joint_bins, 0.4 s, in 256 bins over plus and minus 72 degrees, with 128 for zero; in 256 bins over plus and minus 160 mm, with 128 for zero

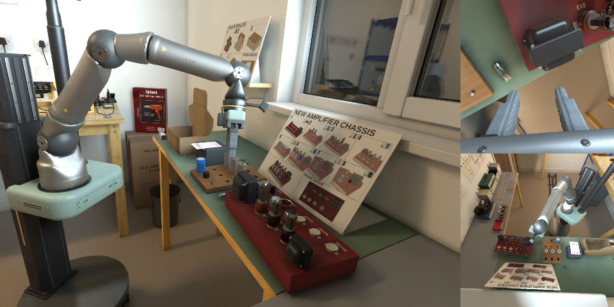R joints 7 35 26 72 -30 79 -2, 638 31 167, 4 -26 -97, 39 -89 25, 42. Torso joints 367. Base. Camera 818 -646 411, -24 91 -33, 96 28 6

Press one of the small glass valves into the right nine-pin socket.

117 151 132 111 121 153 109 97 129 128 128 128
